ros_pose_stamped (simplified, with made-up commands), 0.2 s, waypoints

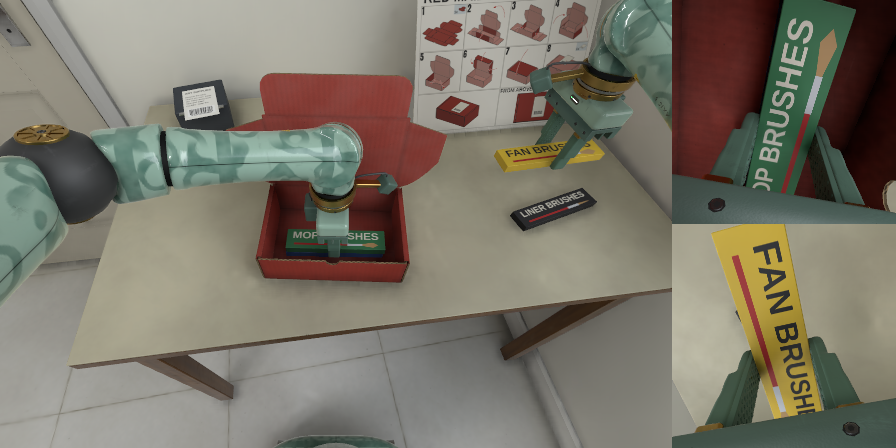R 589 -375 147, 0 -1 -100, 99 17 0, 41. L 481 3 33, -1 -1 -100, -100 2 1, 41. Base. Head 0 55. Camera 158 0 544, 57 0 -82, 0 -100 0
right_pose: {position: {x: 0.5886, y: -0.3751, z: 0.1473}, orientation: {x: 0.644, y: 0.765, z: -0.003, w: 0.002}}
right_gripper: {position: 0.0409}
left_pose: {position: {x: 0.4808, y: 0.0027, z: 0.0329}, orientation: {x: 0.698, y: -0.716, z: 0.002, w: 0.007}}
left_gripper: {position: 0.0409}
base: {forward: 0.0000, left: 0.0000, turn_left: 0.000}
head: {pan: 0.000, tilt: 0.959}

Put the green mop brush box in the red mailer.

right_pose: {position: {x: 0.5887, y: -0.3749, z: 0.1473}, orientation: {x: 0.644, y: 0.765, z: -0.003, w: 0.002}}
right_gripper: {position: 0.0381}
left_pose: {position: {x: 0.4808, y: 0.0026, z: 0.0306}, orientation: {x: 0.698, y: -0.716, z: 0.003, w: 0.007}}
left_gripper: {position: 0.0383}
base: {forward: 0.0001, left: 0.0000, turn_left: 0.000}
head: {pan: 0.003, tilt: 0.960}
